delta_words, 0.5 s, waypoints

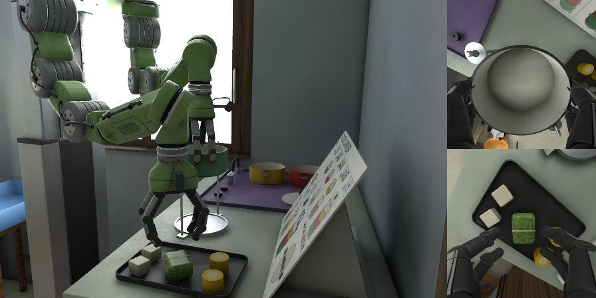R -95 295 644, 0 100 0, 93 0 36, 60, tips 18 -38 147, 18 38 146, -18 38 146, -18 -38 146. L -60 181 881, -1 100 0, 23 0 -97, 126, tips 19 73 145, 18 -74 145, -18 -73 145, -18 72 146. Base. Camera 384, 0 19 98, 100 -1 0

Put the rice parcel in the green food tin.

R right 1 down 11 cw 1 close 1t500500500i500500500m500500500r500500500 L right 1 down 83 tipaway 0 close 10t499465505i501551505m501548505r501450504 B500500500
